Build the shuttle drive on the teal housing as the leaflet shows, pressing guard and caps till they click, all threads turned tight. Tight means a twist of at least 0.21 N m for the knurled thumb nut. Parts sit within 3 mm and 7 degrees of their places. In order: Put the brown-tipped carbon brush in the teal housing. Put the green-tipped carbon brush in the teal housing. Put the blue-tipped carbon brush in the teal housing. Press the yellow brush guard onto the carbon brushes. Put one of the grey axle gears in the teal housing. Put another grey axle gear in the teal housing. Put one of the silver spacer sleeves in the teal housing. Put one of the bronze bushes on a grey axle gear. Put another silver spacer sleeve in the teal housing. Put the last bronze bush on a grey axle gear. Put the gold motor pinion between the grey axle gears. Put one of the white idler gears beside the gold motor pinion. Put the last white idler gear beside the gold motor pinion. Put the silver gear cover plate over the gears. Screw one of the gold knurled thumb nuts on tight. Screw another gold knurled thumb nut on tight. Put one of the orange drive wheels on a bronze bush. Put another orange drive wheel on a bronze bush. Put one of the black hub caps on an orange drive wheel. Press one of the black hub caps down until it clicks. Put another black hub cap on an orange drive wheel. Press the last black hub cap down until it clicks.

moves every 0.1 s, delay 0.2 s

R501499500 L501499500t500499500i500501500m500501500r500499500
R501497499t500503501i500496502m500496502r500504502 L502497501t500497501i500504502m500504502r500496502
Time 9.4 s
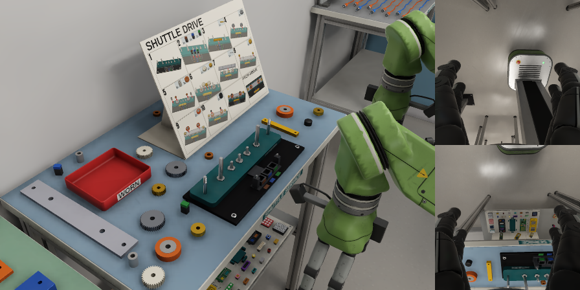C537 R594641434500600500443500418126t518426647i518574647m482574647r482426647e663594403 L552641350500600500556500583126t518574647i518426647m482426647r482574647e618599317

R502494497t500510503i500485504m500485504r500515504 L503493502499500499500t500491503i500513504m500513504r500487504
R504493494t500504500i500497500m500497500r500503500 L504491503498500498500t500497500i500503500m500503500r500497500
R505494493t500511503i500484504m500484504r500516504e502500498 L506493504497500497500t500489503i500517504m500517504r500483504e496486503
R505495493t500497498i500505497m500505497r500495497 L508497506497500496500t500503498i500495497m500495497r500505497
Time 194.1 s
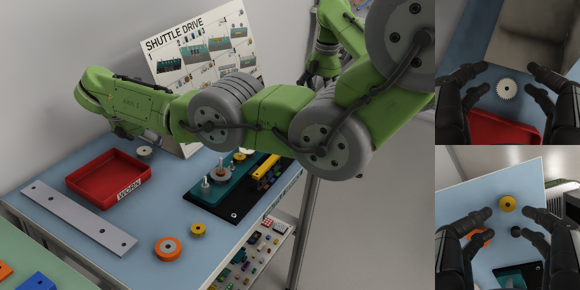C537 R575655505500600500565500424040t518472646i518528647m482528647r482472647e608606437 L460654458520579557594500467053t518535647i518465647m482466647r482535646e509587378

L500511499
L501504499
hold
L501499499
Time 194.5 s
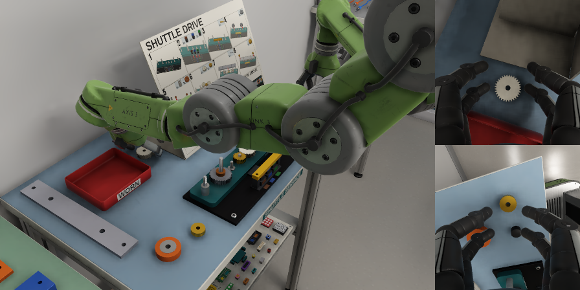C537 R575655505500600500565500424040t518472646i518528647m482528647r482472647e608606437 L460661458520579557594500467053t518535647i518465647m482466647r482535646e508588379

Lt500497500i500503500m500503500r500497500
Lt500491500i500508500m500508500r500492500
Lt500488500i500512500m500512500r500488500
Lt500490500i500511500m500511500r500488500
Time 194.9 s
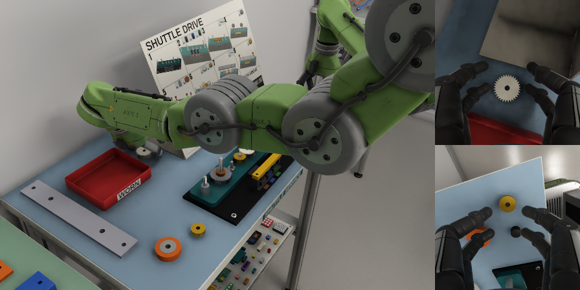C537 R575655505500600500565500424040t518472646i518528647m482528647r482472647e608606437 L460661458520579557594500467051t518533647i518466647m482467647r482534647e508588379

Lt500496499i500506499m500506499r500494499
Lt500495498i500508497m500509497r500490497
Lt500494497i500510496m500513495r500487495
Lm500513496r500487496
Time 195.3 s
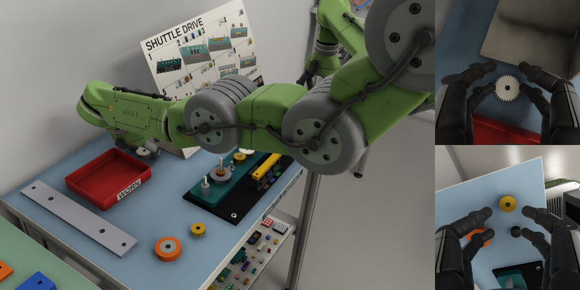C537 R575655505500600500565500424040t518472646i518528647m482528647r482472647e608606437 L460661458520580557594500467028t518522646i518478646m482475647r482526647e508588379

hold
Li500501500
hold
hold
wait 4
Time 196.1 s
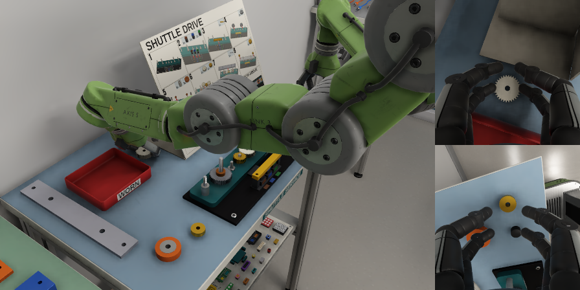C537 R575655505500600500565500424040t518472646i518528647m482528647r482472647e608606437 L460661458520579557594500467014t518516644i518486643m482476646r482525646e508588379

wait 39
L500499499
hold
hold
hold
L501493498
L504485495500501500500
L513477486499503500500
L524475475498505500500
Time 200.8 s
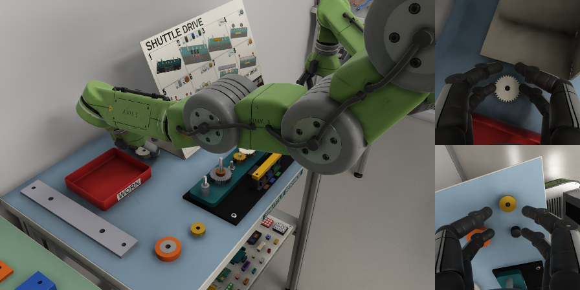C537 R575655505500600500565500424040t518472646i518528647m482528647r482472647e608606437 L460661458520579557594500467014t518516644i518486643m482476646r482525646e508588379

L536477467498505500500
L544482466499504500500
L550490476500499499500
L553494488502494498500
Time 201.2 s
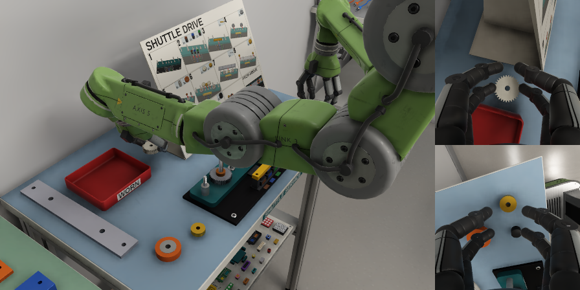C537 R575655505500600500565500424040t518472646i518528647m482528647r482472647e608606437 L468651450521581555593501463014t518516644i518486643m482476646r482525646e518590371

L557491499506491497500
L558485503509491496500
L557486497505496497500
L554493488499502499500
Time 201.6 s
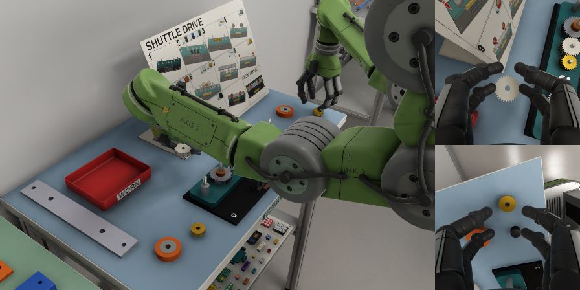C537 R575655505500600500565500424040t518472646i518528647m482528647r482472647e608606437 L489647444518579559595501469014t518516644i518486643m482476646r482525646e538595359

L543502485496505500500
L531509486495506500500
L517513491497504500500
L507512496
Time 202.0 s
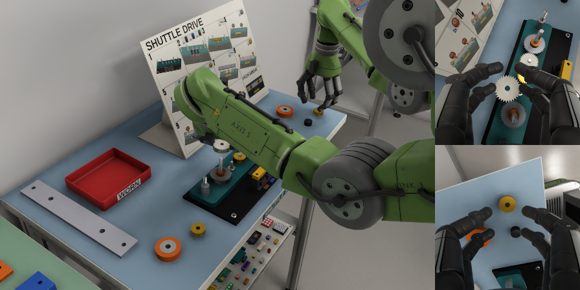C537 R575655505500600500565500424040t518472646i518528647m482528647r482472647e607606437 L510644442518578560596501471014t518516644i518486643m482476646r482525646e553595349

L502508498
L501502499
hold
hold
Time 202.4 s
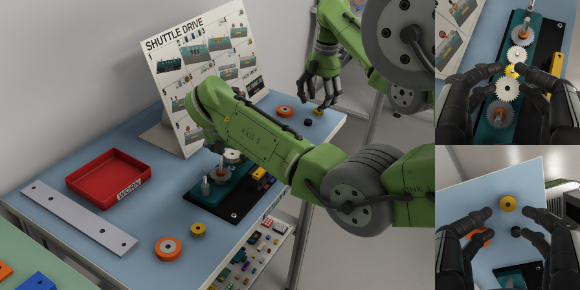C537 R575655505500600500565500424040t518472646i518528647m482528647r482472647e607606437 L514648440520579558595500467014t518516644i518486643m482476646r482525646e554596347

hold
L500500499
L500502499
L500505498
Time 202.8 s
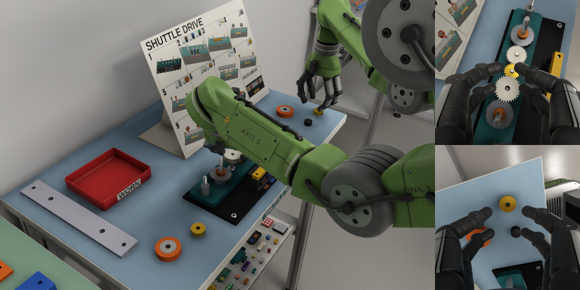C537 R575655505500600500565500424040t518472646i518528647m482528647r482472647e607606437 L515648440520579558595500467014t518516644i518486643m482476646r482525646e555596347

L500507498500500501500
L500508498
L501509499
L501510499
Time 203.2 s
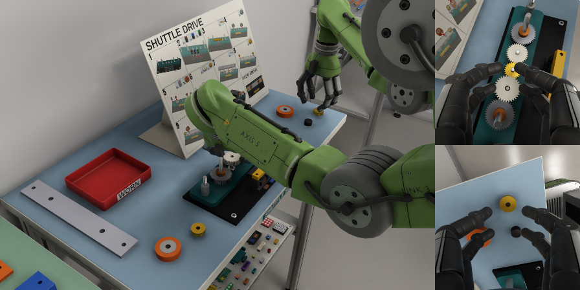C537 R575655505500600500565500424040t518472646i518528647m482528647r482472647e607606437 L514650440520579558595500467014t518516644i518486643m482476646r482525646e555596347

L500509499
L500506499
L500502499500500500500
hold
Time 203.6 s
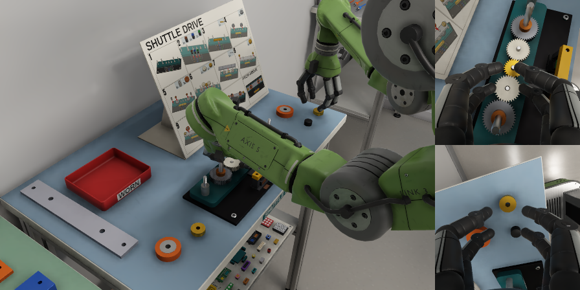C537 R575655505500600500565500424040t518472646i518528647m482528647r482472647e607606437 L514654439519580557594501467014t518516644i518486643m482476646r482525646e554597347

hold
L501500499
Lt500505501i500495501m500507498r500493498
Lt500513503i500486503m500497500r500502500
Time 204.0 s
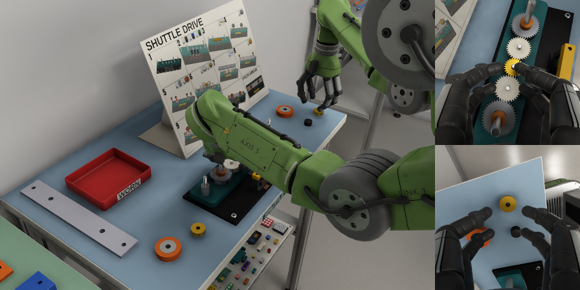C537 R575655505500600500565500424040t518472646i518528647m482528647r482472647e607606437 L514655439519580557594501467014t518516644i518486643m482476646r482525646e554598347

Lt500517502i500480503m500490500r500509500
Lt500513501i500484502m500490500r500510500
Lt500507501
Lr500503500
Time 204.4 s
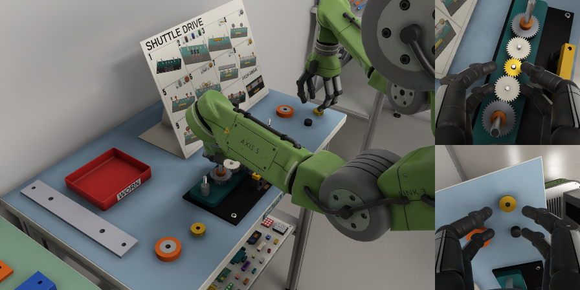C537 R575655505500600500565500424040t518472646i518528647m482528647r482472647e607606437 L514655439519580557594501467037t518528646i518475646m482472646r482528646e554598347

Li500498500
L500498499
L500494499
L500488499
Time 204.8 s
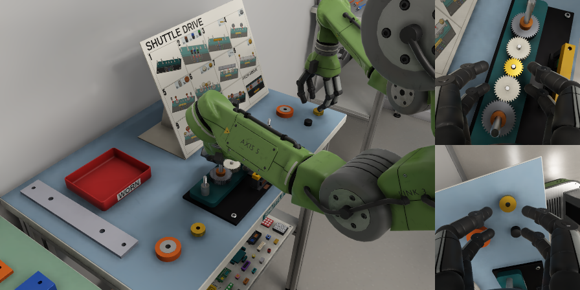C537 R575655505500600500565500424040t518472646i518528647m482528647r482472647e607606437 L514655439519580557594501467054t518535647i518466646m482465646r482535646e554598347

L501480499
L501476499
L501479499
L501486499
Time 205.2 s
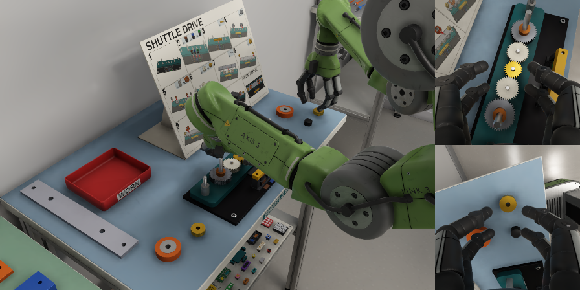C537 R575655505500600500565500424040t518472646i518528647m482528647r482472647e607606437 L514649439519580557595501467054t518535647i518465646m482465646r482535646e555596347

hold
L500497500
hold
hold
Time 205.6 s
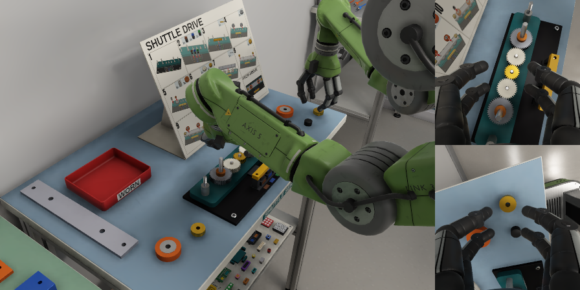C537 R575655505500600500565500424040t518472646i518528647m482528647r482472647e607606437 L514645439519580557594501467054t518535647i518465646m482465646r482535646e555594347

hold
Lt500506501i500494502m500494502r500506502
Lt500518503i500482503m500482503r500518503
Lt500528502i500470502m500470502r500530502
Lt500531498i500468498m500469498r500531498
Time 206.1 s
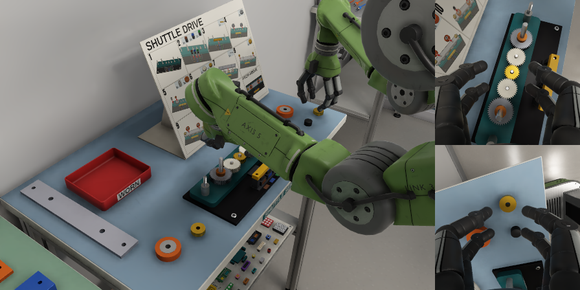C537 R575655505500600500565500424040t518472646i518528647m482528647r482472647e607606437 L514645440519580557594501467061t518539648i518462648m482461647r482539648e555594347

Lt500520497m500478497r500522497
Lt500511497
Lm500496499r500504499
hold
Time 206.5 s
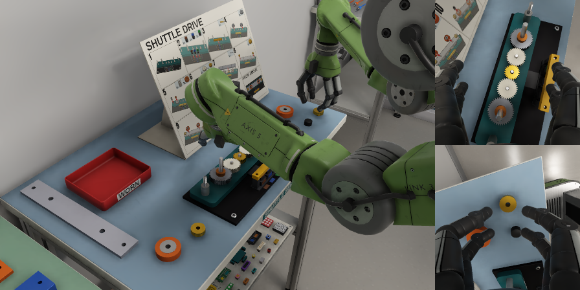C537 R575655505500600500565500424040t518472646i518528647m482528647r482472647e607606437 L514645440519580557594501467126t519572647i518428647m482428647r482572647e555594347

hold
B499500500
Lt500499500 B491500500
B480500500
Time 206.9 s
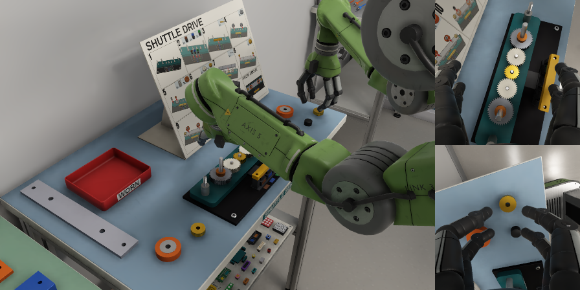C537 R575655505500600500565500424040t518472646i518528647m482528647r482472647e607606437 L514645439519580557594501467126t519575646i518427647m482426647r482574647e555594347

B472500500
B476500500
hold
hold
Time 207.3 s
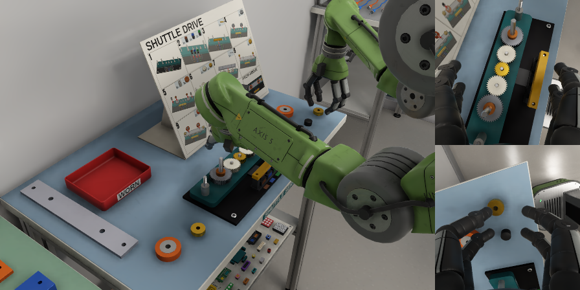C537 R581655501500600500565500424040t518472646i518528647m482528647r482472647e613606433 L521645435519580557594501467126t519574646i518427647m482426647r482574647e560594343

hold
hold
hold
hold
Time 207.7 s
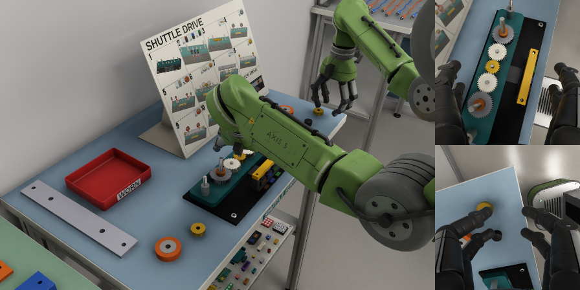C537 R583655500500600500565500424040t518472646i518528647m482528647r482472647e615606432 L522645434519580557594501467126t519574646i518427647m482426647r482574647e563594342

hold
hold
hold
hold
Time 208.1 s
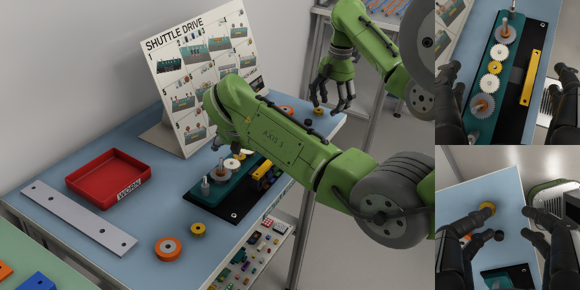C537 R583654500500600500565500424040t518472646i518528647m482528647r482472647e615606431 L523644434519580557594501467126t519574646i518427647m482426647r482574647e563594341

L494497499499503500500t500499500i500501500m500501500r500499500
R500500500 L490494495498507501500t500497500i500503500m500503500r500497500
L483493489496512502500t500497501i500504501m500504501r500496501
L477496485495516503500t500493502i500510503m500510503r500490503
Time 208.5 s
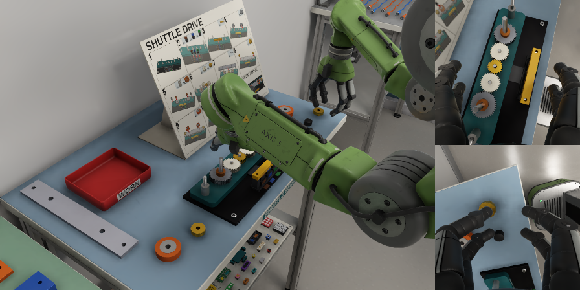C537 R582655500500600500565500424040t518472646i518528647m482528647r482472647e615606432 L521644434521580556594501465126t519573646i518427647m482427647r482573647e562594342

L472497484494519504500t500496500i500504500m500504500r500496500
L471500485494519504500t500499500i500502500m500502500r500498500
L471501486494519504500t500496501i500506501m500506501r500494501
L472503486494519504500t500498500i500501499m500501499r500499499
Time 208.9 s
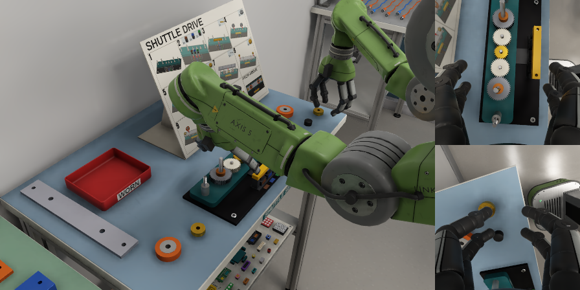C537 R583655500500600500565500424040t518472646i518528647m482528647r482472647e615606431 L512643428529585545583501444116t519567647i518435648m482434648r482566648e554592349

L473502485495519505500t500497499
L473502484495519506500t500498498i500500498m500502498r500498498
L474503484495519507500t500497499i500502499m500502499r500498499
L473503485496518507500t500496500i500504500m500503500r500497500
